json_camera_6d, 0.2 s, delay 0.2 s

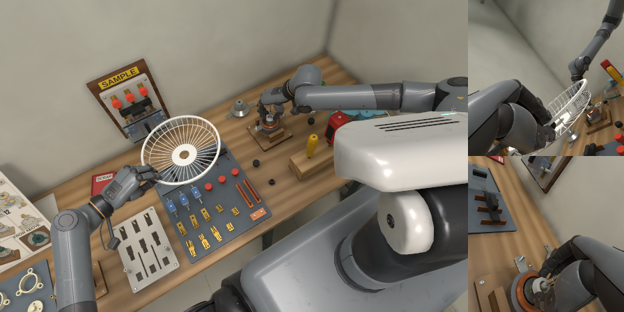R 129 -142 1022, 9 50 86, -90 -32 28, 20, tips 18 30 123, 25 67 125, 6 66 125, -14 43 56. L -215 63 793, 50 -12 86, -40 84 35, 0, tips 17 -42 123, 24 -54 124, 6 -51 124, -14 -43 57. Base. Camera 928, -9 -49 -87
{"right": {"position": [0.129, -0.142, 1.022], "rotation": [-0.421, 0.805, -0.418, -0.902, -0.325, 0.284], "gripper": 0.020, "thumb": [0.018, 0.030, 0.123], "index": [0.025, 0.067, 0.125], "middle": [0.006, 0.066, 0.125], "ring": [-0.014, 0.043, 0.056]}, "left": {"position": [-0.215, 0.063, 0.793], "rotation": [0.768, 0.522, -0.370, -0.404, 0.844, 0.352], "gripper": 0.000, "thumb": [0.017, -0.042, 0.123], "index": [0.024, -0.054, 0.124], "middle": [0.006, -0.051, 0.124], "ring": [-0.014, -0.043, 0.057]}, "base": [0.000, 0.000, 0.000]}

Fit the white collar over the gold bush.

{"right": {"position": [0.131, -0.136, 1.031], "rotation": [-0.422, 0.805, -0.418, -0.902, -0.325, 0.285], "gripper": 0.005, "thumb": [0.018, 0.038, 0.121], "index": [0.025, 0.062, 0.123], "middle": [0.006, 0.064, 0.124], "ring": [-0.013, 0.042, 0.057]}, "left": {"position": [-0.215, 0.063, 0.793], "rotation": [0.768, 0.522, -0.370, -0.402, 0.844, 0.355], "gripper": 0.001, "thumb": [0.027, -0.088, 0.091], "index": [0.021, -0.022, 0.102], "middle": [0.007, -0.024, 0.104], "ring": [-0.014, -0.043, 0.057]}, "base": [0.000, 0.000, 0.000]}
